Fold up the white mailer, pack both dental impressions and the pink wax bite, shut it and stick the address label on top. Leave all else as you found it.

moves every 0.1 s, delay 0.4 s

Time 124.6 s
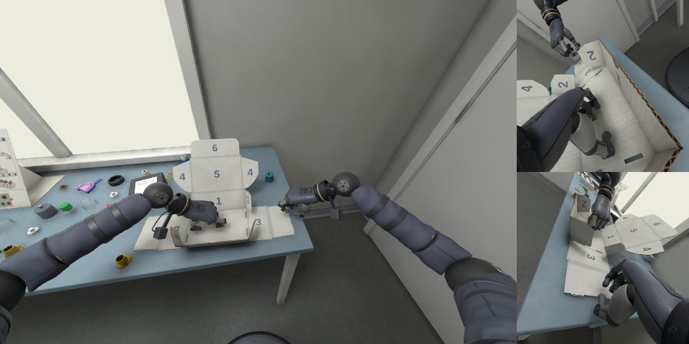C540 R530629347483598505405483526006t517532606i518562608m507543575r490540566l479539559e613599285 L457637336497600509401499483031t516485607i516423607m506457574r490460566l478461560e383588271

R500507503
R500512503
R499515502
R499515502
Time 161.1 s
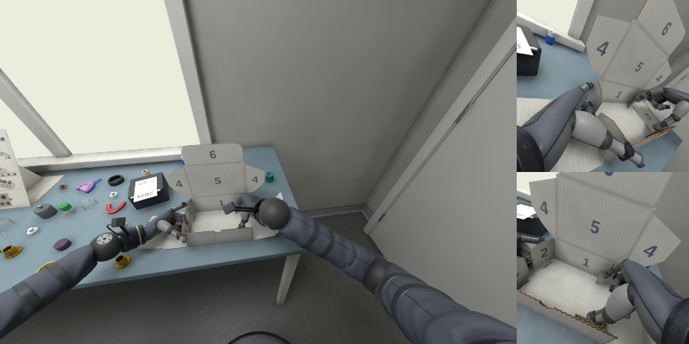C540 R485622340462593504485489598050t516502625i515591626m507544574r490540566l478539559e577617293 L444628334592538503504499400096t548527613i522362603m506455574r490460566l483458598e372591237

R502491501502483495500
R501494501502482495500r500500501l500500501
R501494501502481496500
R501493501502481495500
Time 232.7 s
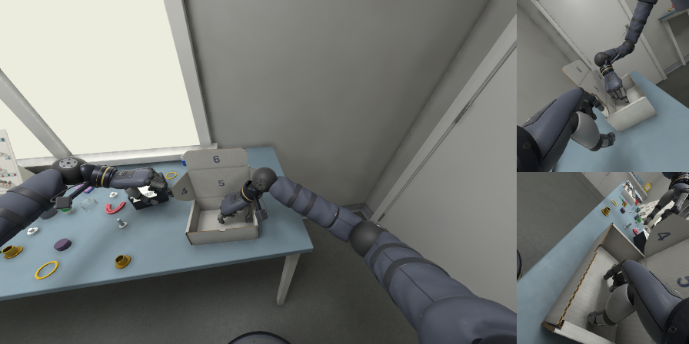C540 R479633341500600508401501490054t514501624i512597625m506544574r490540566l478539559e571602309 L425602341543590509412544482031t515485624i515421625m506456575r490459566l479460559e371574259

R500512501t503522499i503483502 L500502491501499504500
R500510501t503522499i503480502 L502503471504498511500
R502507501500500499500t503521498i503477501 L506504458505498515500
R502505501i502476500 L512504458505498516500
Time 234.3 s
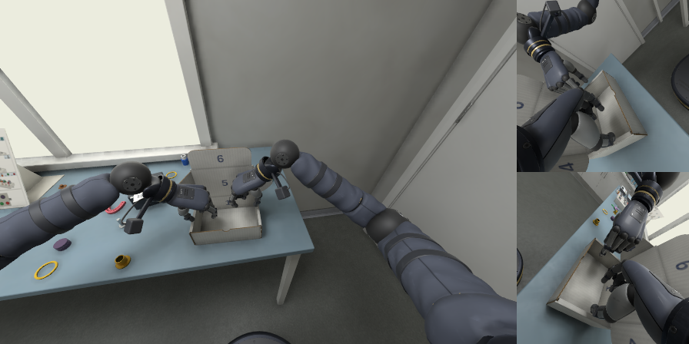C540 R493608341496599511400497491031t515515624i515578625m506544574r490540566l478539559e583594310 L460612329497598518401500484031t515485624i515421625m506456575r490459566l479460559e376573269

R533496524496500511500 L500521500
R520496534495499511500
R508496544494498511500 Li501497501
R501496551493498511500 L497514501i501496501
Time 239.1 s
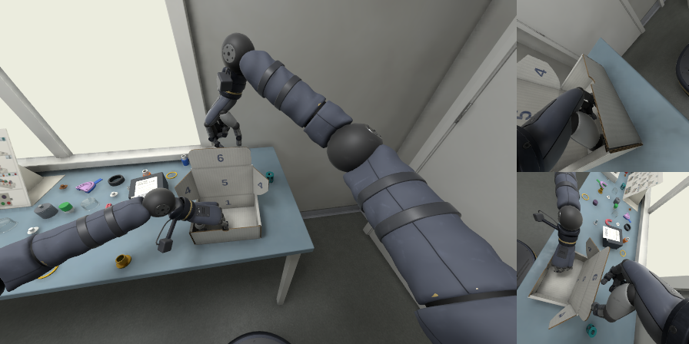C540 R479565360530595499405530508025t515519624i515575625m506544575r490540567l478539559e547545324 L463632334495597523401499483033t515486624i515420625m506456574r490459566l479460559e380581271

R505520475508504510500t500500501e528528497 Lt502500500i501502500m501500497r500500497l500499498e501503500
R505521480509503511500 Lt502502501i501501501r500499499l500500499
R504523483510503512500 Lm500500501l500500501
R503522493510501512500t498502500 Lt502503501i501500501r500500502l500501502
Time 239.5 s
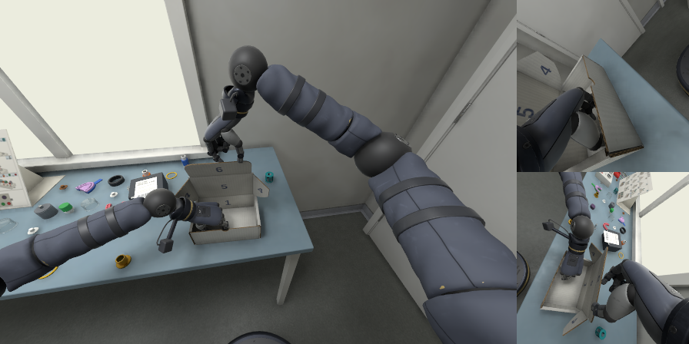C540 R481568344521598507404520518026t515518624i515575625m506544575r490540567l478539559e563549326 L463633334496597524401500483026t513481624i514423625m506456570r490460562l479460556e380582272

R501519508509499511500t498502500 Lm500500503
R499520520508497510500 Lr500500502l501501502
R498524525509496510500t496502499 Lt502503500m500500502r500500502
R499526524509495509500i502497500 Li501499500
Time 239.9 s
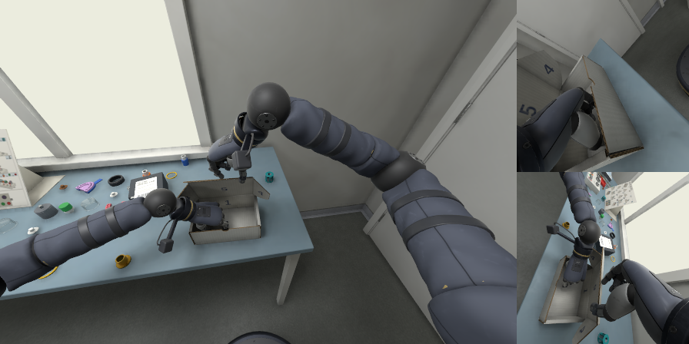C540 R483574334506598521403500525027t517518625i514575625m506544575r490540567l478539559e574559324 L463632334496597524401500484026t513481624i514424625m507456569r490459561l478460555e380582272

R500524524508494507500t496502499i503496500 Lm499500501l500500501
R498516526505495505500t499504500i502495500m500500499r500500499 Li501498501r500500501
R496506531t501507499i502491499m500500497r500500497l501500499 Lm500500501
R496500535t501511498i501488498l501500497
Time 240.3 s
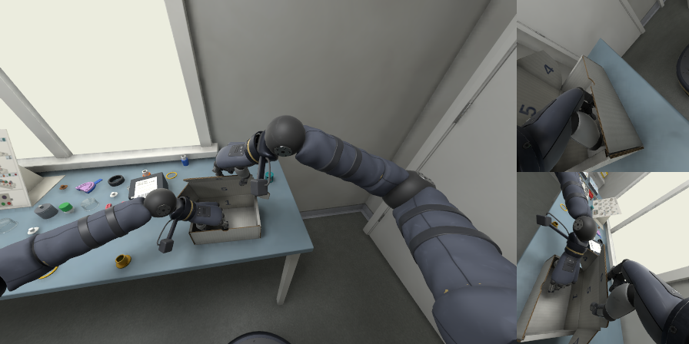C540 R482581341489593534404481520027t516519625i513578625m506544575r490540567l478539559e583570320 L463633334496597524401500484026t513481624i514424625m507456571r490459564l479461557e380582272

R496500537t501506499i501491499m500500497r500500497
R498498520t499501500i500496500m500500497r500500497l501500497 Lm500500501
R501493487501499499500t498498500i500500501m500500497r500500497
R504483463t497497500i500502500m500500497l500501498 Ll500500501
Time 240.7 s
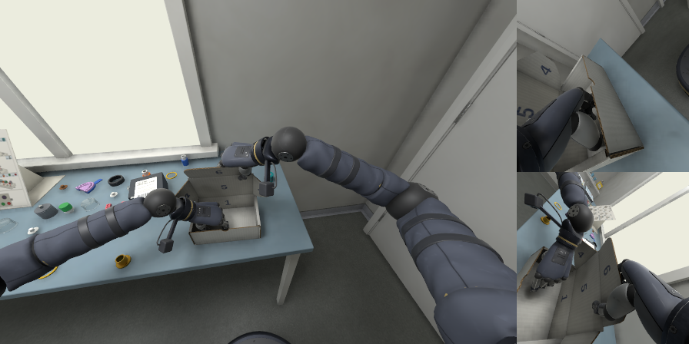C540 R481584351480590539405473514020t515523624i515573625m506544573r490540565l479539559e587576317 L463633334496597524401500484026t513481624i514424624m506456572r490459565l479461558e380582272

R506472458501499499500i500503500r500501499
R513476465498498497500t499497501m500500501l500501501
R525490474495495493500t499496501i500504501m500500506r500500502l500500502
R537502481493493490500
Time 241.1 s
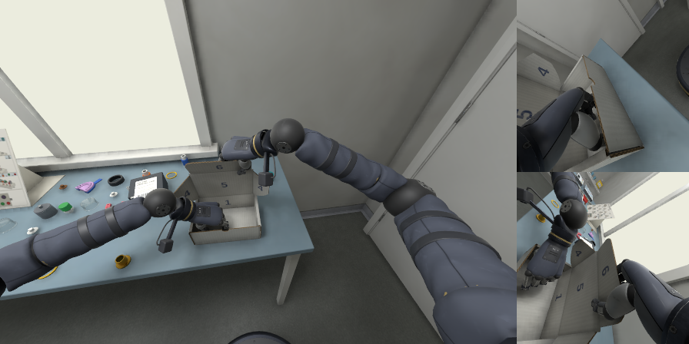C540 R481581351481590539404474514017t517524624i515569625m506544569r490540561l479539555e585574318 L463632333496597523401500484026t514481624i514424624m506456573r490459565l479461558e380581271

R545510484492492489500m500500504l500500502
R548513484491492488500t500499500r500500502l500500502
R549515484490492487500i501496499
R537513488492493490500i502495499r500500502l500500502
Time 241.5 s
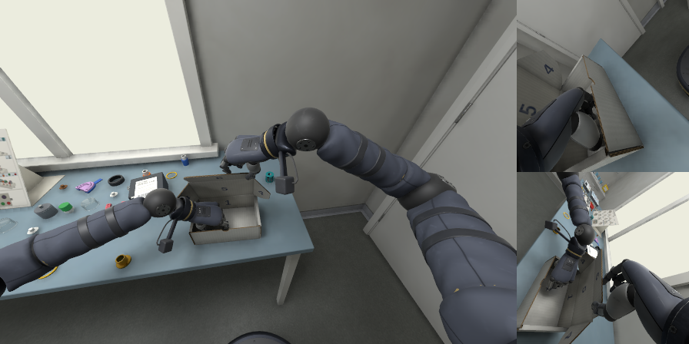C540 R492574335486593534402482509025t515520624i514577626m506543573r491540562l479540556e594568316 L463633334496597524401500484026t514481623i514423625m506456573r490459565l478461559e380582271

R518507496496497495500i500498500r500500502
R503503501498499498500l500499501
hold
hold
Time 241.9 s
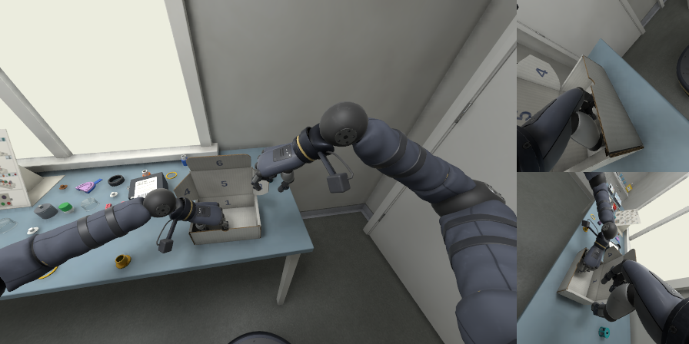C540 R512579328498597522400498499025t515519624i515575625m506543574r491540564l479540558e606567308 L463633334496597524401500484026t514481624i514424625m506456573r490459565l478461559e380582272

R493483518497500495500e482484516
R486466532495500490500e463468529
R477462537494501489500
R471469536494502489500
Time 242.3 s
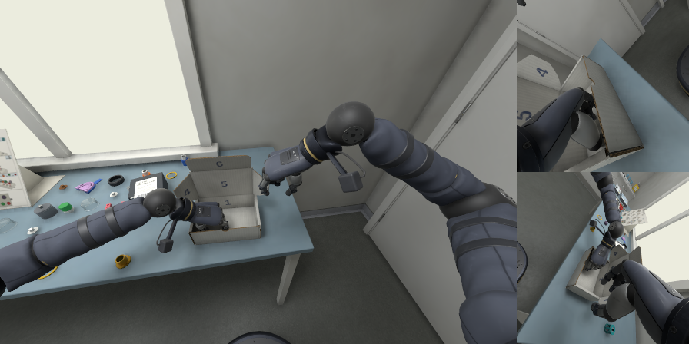C540 R513579327500598521400500498025t515519624i515575626m506543574r491540566l478539559e607567308 L463633334496597524401500484026t514481623i514423625m506456573r490459565l478461559e380582271

R466477536495504491500
R460485536496505492500
R455495531496507494500
R454503522497509496500
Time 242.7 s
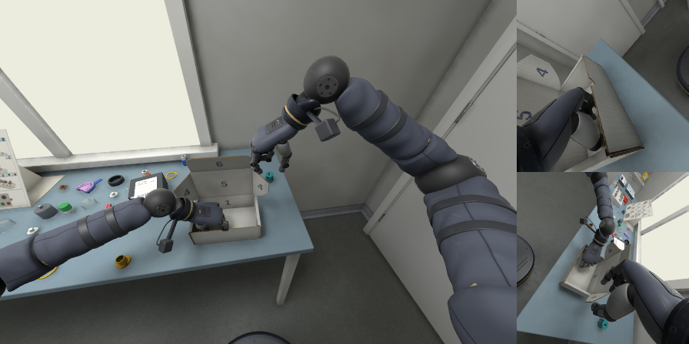C540 R507566338512598514401512499025t515519624i515574626m506543574r491540566l478539559e594556317 L463633334496597524401500484026t514481623i514423624m506456573r490459565l478461559e380582271

R461513509499510499500
R472520496501509502500
R487522484503507504500
R498519476505505506500e523513499
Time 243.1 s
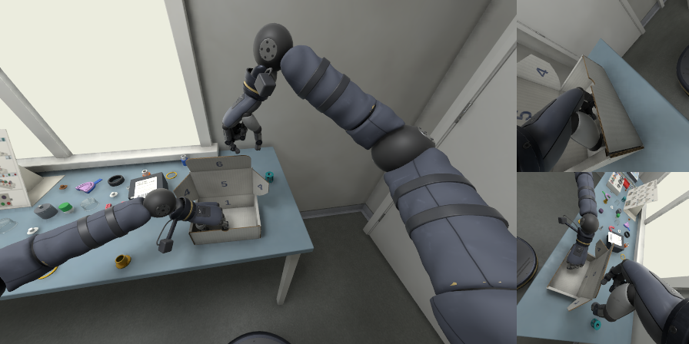C540 R490561350524597505403523506025t515519624i515574626m506543574r491540566l478539559e570545324 L463633334496597524401500484026t514481624i514423625m506456573r490459565l478461559e380582271

R504519474508504508500
R504520477508503508500
R503516488505502505500
hold
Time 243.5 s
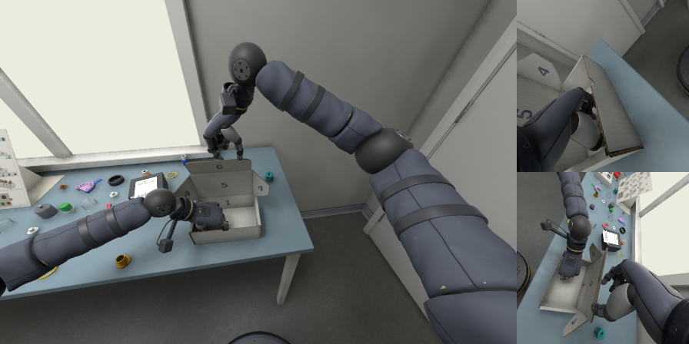C540 R481568344520598506404519518025t515518624i515574626m506543574r491540566l478539559e565548325 L463633334496597524401500484026t514481623i514423625m506456573r490459565l478461559e380582271

R500505504t498501500
R499504503499499500500i501500500
R500505503500499501500
R501510500503500504500t497502500
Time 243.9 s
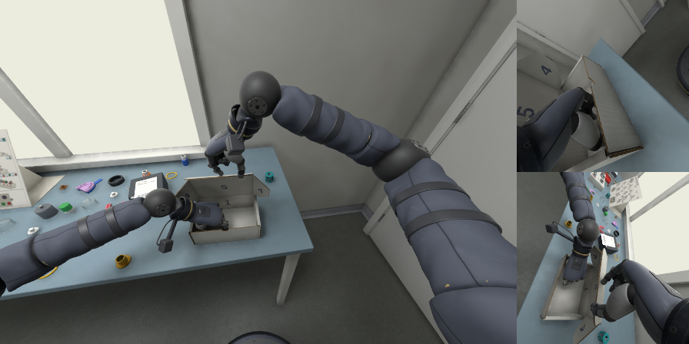C540 R482573338513598514403510523026t517518624i515575626m506543574r491540566l478539559e572552324 L463633334496597524401500484026t514481624i514423625m506456573r490459565l478461559e380582272

R502515498507500508500t496502500
R502517502509499510500i501501499
R501518509509498511500t495503499
R500519516509497511500
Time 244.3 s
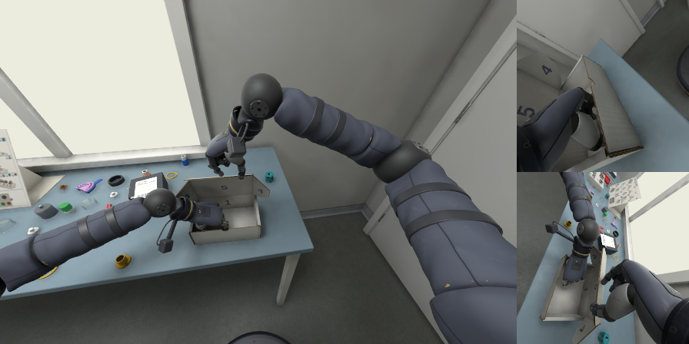C540 R482574337510598516403506523026t517518625i515574625m506543574r491540566l478539559e574554324 L463633334496597524401500484026t514481623i514423625m506456573r490459565l478461559e380582272

R500521519509495511500
R500523519509494510500t496503500i501499501
R500523517509494509500
R500517512506496506500
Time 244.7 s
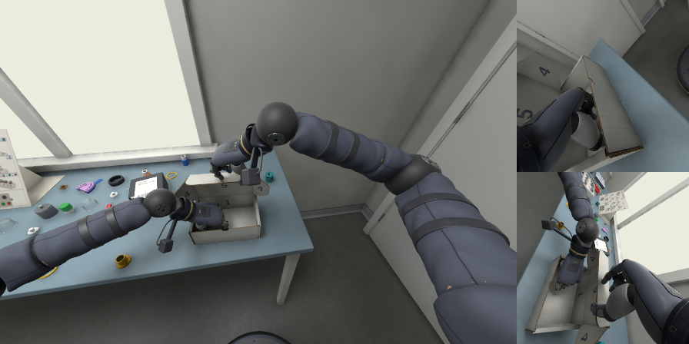C540 R482579339495595529403488521026t515518624i515576624m506543574r491540566l478539559e583563321 L463633334496597524401500484026t513481624i514423625m506456573r490459565l478461559e380582272

R500509507502498502500i500498500
hold
Rt499501500
R499503506t499500500i500497500
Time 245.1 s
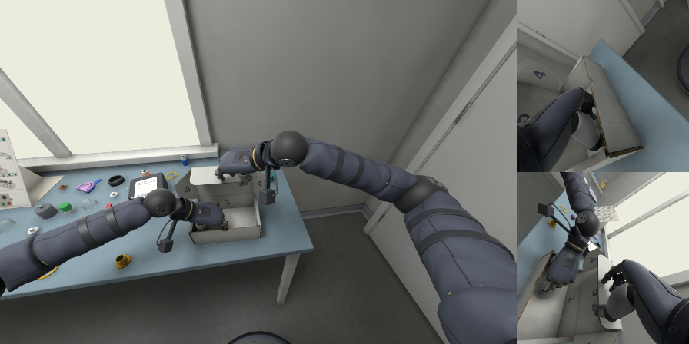C540 R482586344480590539404474512025t513520624i515576625m506543574r491540566l478539559e590573317 L463633334496597524401500484026t514481624i514424625m506456573r490459565l478461559e380582272

R499502513500499500500
R498501521t500500499
R497498526
R496495527499500499500
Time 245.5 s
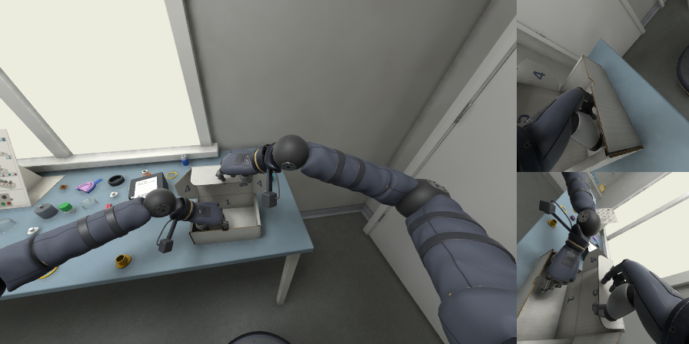C540 R482586345480590539404473511025t513520624i515576625m506543574r491540566l478539559e590573317 L463633334496597524401500484026t513481624i514423625m506456573r490459565l478461559e380582272

R496495528t500499500
R496496524i500498500
R500493497500501500500t500499501
R504488468
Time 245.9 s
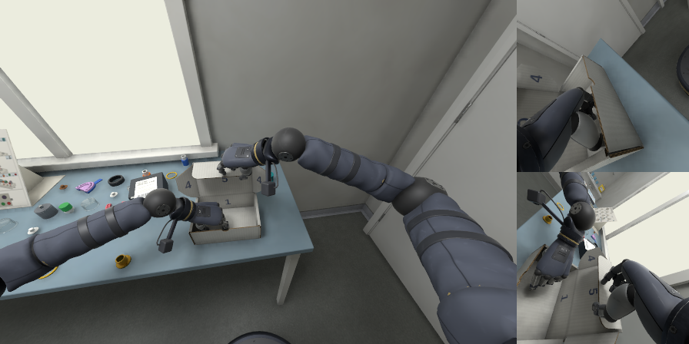C540 R481585352479590539404473511024t514520624i515575626m506543574r491540566l478539559e589572317 L463633334496597524401500484026t514481624i514423625m506456573r490459565l478461559e380582272

R506479457500500499500e511486498
R509474461499499498500e510480499
R520482470497497495500i500499500
R532496477494495492500i500501500
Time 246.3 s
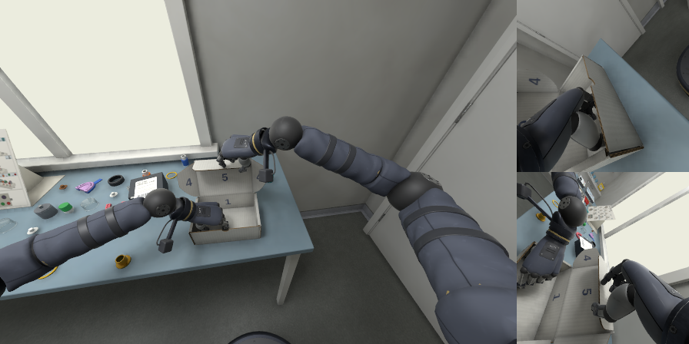C540 R481581351480590539404474512025t515519624i515574626m506543574r491540566l478539559e588569318 L463633334496597524401500484026t514481624i514423625m506456573r490459565l478461559e380582271

R542506483492493490500
R547512485491492488500
R549514485491491487500
R545514486491492488500
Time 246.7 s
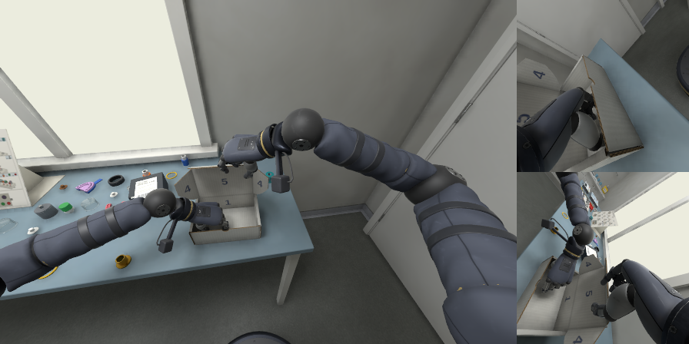C540 R490573337485592535402481509025t515518625i515573626m506543574r491540566l478539559e595563316 L463633334496597524401500484026t514481623i514423625m506456573r490459565l478461559e380582272

R529509492494495493500
R510504498497498497500
R500502502
hold
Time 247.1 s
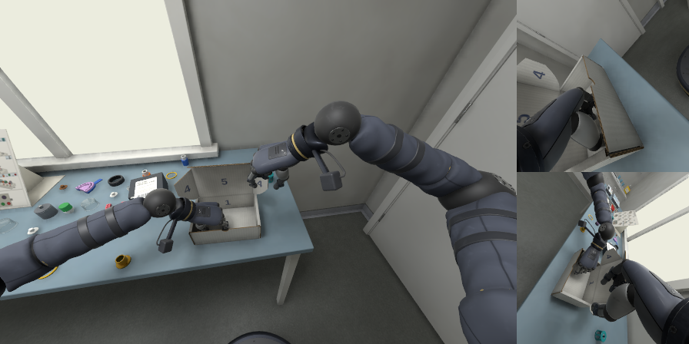C540 R510578329497597523400498499025t515518625i515574626m506543574r491540566l478539559e607561309 L463633334496597524401500484026t514481624i514424625m506456573r490459565l478461559e380582271

R501504503 L496513500
R508518506500503500500 L497511500
R515533510500506500500 L497508501499500501500
R519541511499508500500 L498505501
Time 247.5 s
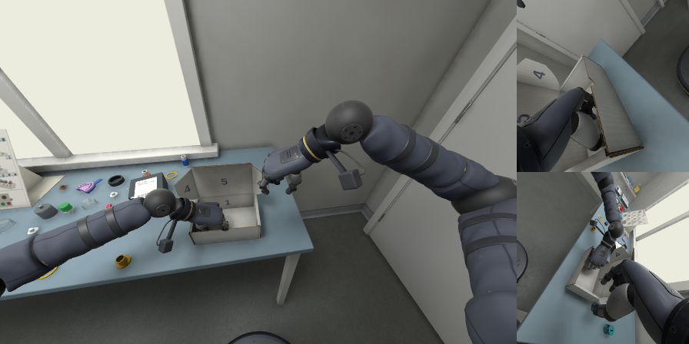C540 R513579328500598521400500497025t515518625i515574626m506543574r491540566l478539559e609561307 L463633334496597524401500484026t514481623i514423625m506456573r490459565l478461559e380582271

R520541511500508500500 L500499502500499501500
R520541510500508500500 L502481503502500501500
R519538509500507500500e515507480 L505461504503500502500
R513523505 L504450497504499501500t500502500i500499500m500500501r500500501
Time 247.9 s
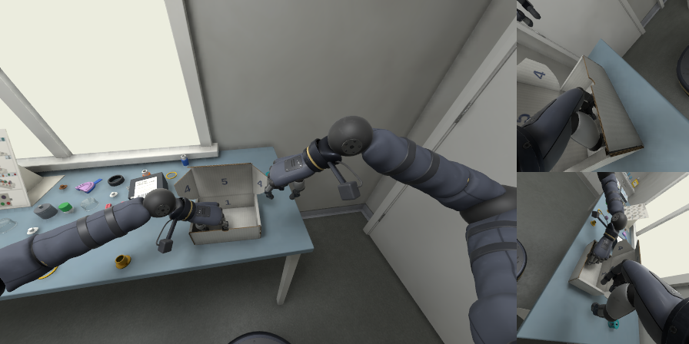C540 R518588330501598521400500503025t515518625i515574626m506543574r491540566l478539559e612564304 L463632333496597524401500484026t514481624i514423625m506456573r490459565l478461559e380582271

R505508501 L501452490505498500500
L487462485502496500500
L472474485499495500500
L459485487497494499500
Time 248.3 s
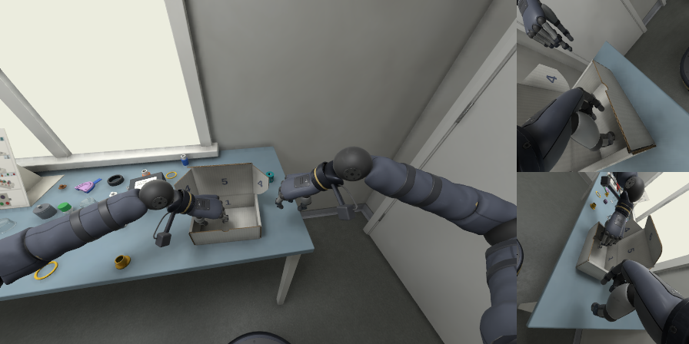C540 R526604334503598520401500513025t515518625i515574626m506543574r491540566l478539559e620570294 L465622334495596527401499483030t515484624i515422625m506456573r490459565l478461559e380579272

R500500500500501500500 L451493489496493499500
L448497490496492499500
L447498490496493499500
L447497491496493499500
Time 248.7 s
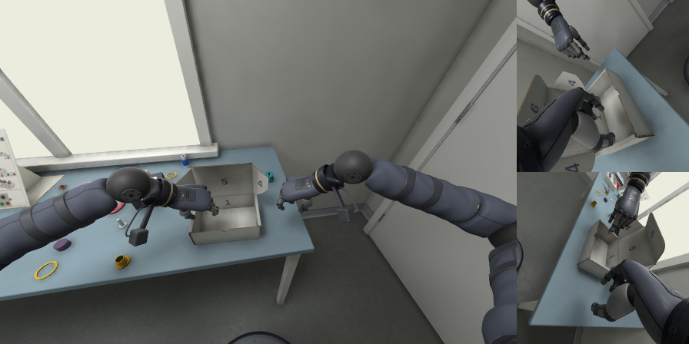C540 R526605334503598521401500513025t515518625i515574626m506543574r491540566l478539559e621570293 L455607328493596528403500476031t515485624i515421625m506456574r490459566l478461559e372570263

L451497492496493499500
L470498494
L489500498
hold
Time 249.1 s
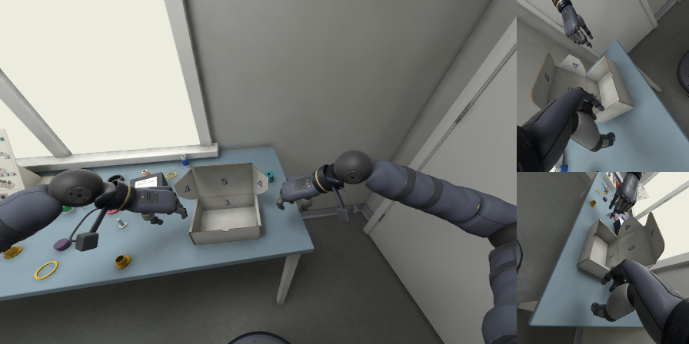C540 R526605334503598521401500514025t515518625i515574626m506543574r491540566l478539559e621570293 L435606323492597522406500467031t515485624i515421625m506456574r490459566l478461559e366565248

hold
hold
hold
R500500499 L501499499
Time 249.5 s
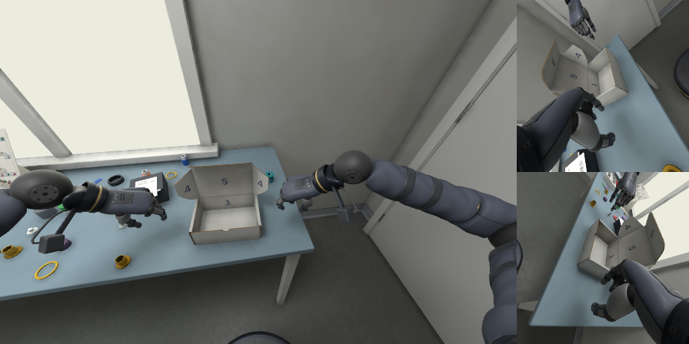C540 R526605334503598521401500514025t515518625i515574626m506543574r491540566l478539559e621570293 L424605321492598519407500463032t515485624i515421625m506456574r490459566l478461559e364561238

R500499498 L502499499
R500498497 L502499499
hold
hold
hold
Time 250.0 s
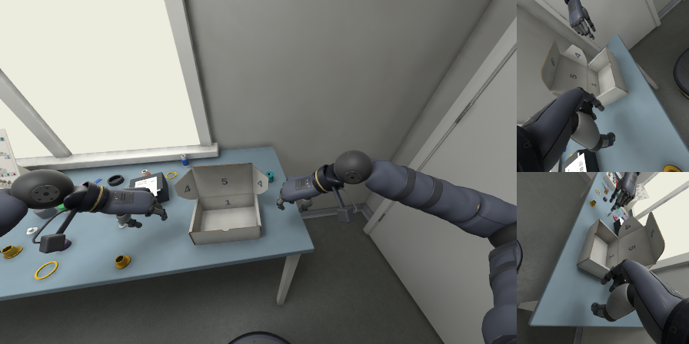C540 R526605334503598521401500514025t515518625i515574626m506543574r491540566l478539559e621570293 L425605321492598519407500463032t515485624i515421625m506456574r490459566l478461559e364561238

R500499500 L500499500
R500495500e500495500 L500495499e500492499
R500489500e500489500 L500489499e500486499
R500483500e500482500 L500483500e500481500
R500478499e500478500 L500478500e500478501
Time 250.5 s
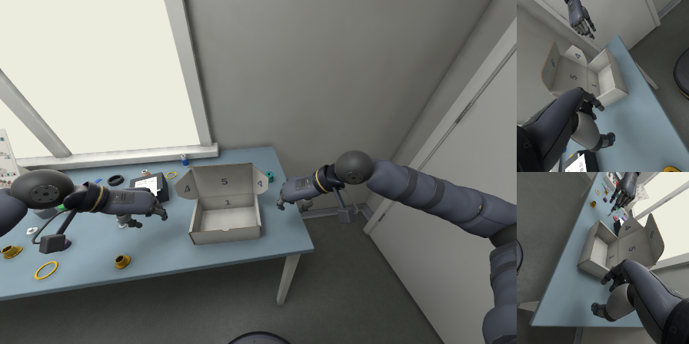C540 R526604333503598521401500514025t515518625i515574626m506543574r491540566l478539559e621570293 L425605321492598519407500463032t515485624i515421625m506456574r490459566l478461559e364561238

R500473500e500475501 L500473500e500476500
R501473500e500476501 L500472500e500477500
R501477500e500480500 L500477500e500480500
R500480500e500480500 L500480500e500480500
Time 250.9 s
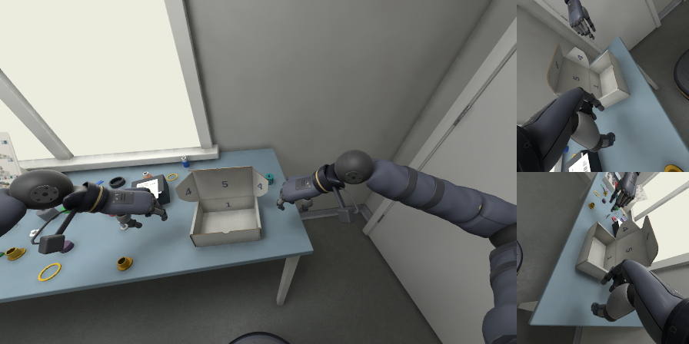C540 R526604333503598521401500514025t515518625i515574626m506543574r491540566l478539559e621568293 L425604321492598519407500463032t515485624i515421625m506456574r490459566l478461559e364559238

R499480500e500480500 L501480499e500480500
R500479500e500479500 L500478500e500479500
R500480499e500480500 L500480500e500479500
R500481500e500480500 L500482500e500480500
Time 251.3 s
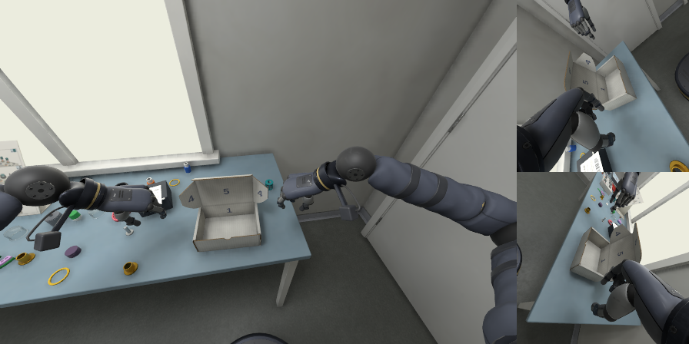C540 R526602333503598521401500514025t515518625i515574626m506543574r491540566l478539559e621569293 L425602321492598519407500463032t515485624i515421625m506456574r490459566l478461559e364560238

R500481500e500480500 L500481500e500481500
R500481500e500480500 L500481500e500481500
R500481500e500481500 L500481500e500481500
R500482500e500482500 L500481500e500481500
